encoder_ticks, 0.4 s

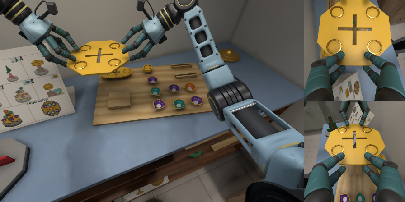R joints 63 14 -17 71 79 -98 42, 594 -69 1082, 9 81 -58, 99 -11 0, 43, tips 19 -30 131, 19 30 131, -19 30 131, -19 -30 131. L joints 91 12 -45 32 81 -108 17, 618 126 1077, -6 -50 -87, -99 11 0, 44, tips 19 30 131, 19 -30 131, -19 -30 131, -19 30 131. Torso joints 650. Base. Head -15 49. Camera 131 -21 1346, 63 -17 -76, -27 -96 0
2765,2210,1853,2853,2943,933,2531,43,19,-30,131,19,30,131,-19,30,131,-19,-30,131,3088,2186,1541,2417,2970,824,2241,44,19,30,131,19,-30,131,-19,-30,131,-19,30,131,650,0,0,2048,1872,2609

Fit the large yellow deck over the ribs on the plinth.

2763,2207,1854,2855,2944,937,2531,44,19,-30,131,19,30,131,-19,30,131,-19,-33,132,3086,2186,1543,2421,2972,825,2245,44,19,30,131,19,-30,131,-19,-31,131,-19,30,131,650,0,18,2053,1872,2609
